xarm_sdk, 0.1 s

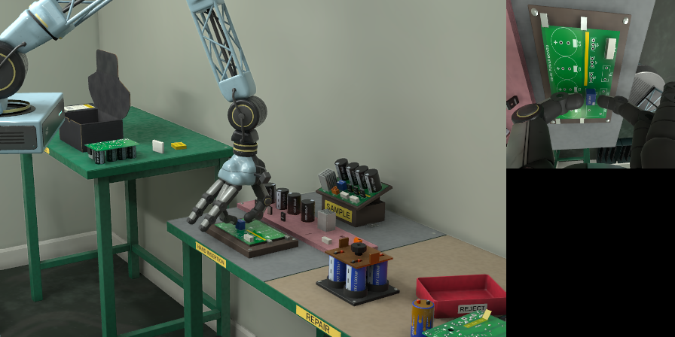R 638 -51 43, -7 -3 -100, -88 -48 8, 21, tips 0 -23 157, 30 123 158, 0 21 160, -30 123 158. Base. Camera 536 -2034 748, 6 96 -27, 100 -7 0
arm.set_servo_cartesian([637.9, -50.9, 43.2, 175.6, 0.1, -61.4])
arm.set_gripper_position(117)
arm.move_thumb(0.0, -23.5, 157.5)
arm.move_index(30.3, 123.1, 158.4)
arm.move_middle(0.0, 20.9, 159.9)
arm.move_ring(-30.3, 123.2, 157.9)
base.move(0.0, 0.0, 0.0)

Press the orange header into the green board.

arm.set_servo_cartesian([653.3, -56.1, 61.6, 175.6, 0.1, -56.4])
arm.set_gripper_position(124)
arm.move_thumb(0.0, -23.8, 157.6)
arm.move_index(30.3, 124.3, 156.8)
arm.move_middle(0.0, 21.9, 159.9)
arm.move_ring(-30.3, 123.9, 157.3)
